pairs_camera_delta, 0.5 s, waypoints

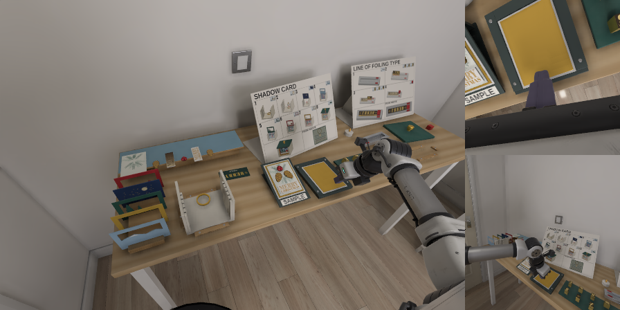R 374 88 744, -16 42 89, 98 -6 20, 0. Camera 626, 0 -74 -67

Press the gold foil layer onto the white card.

position x=+0 y=-3 z=-1 rotation rx=-0.7 ry=-2.5 rz=-9.3 grip=+1
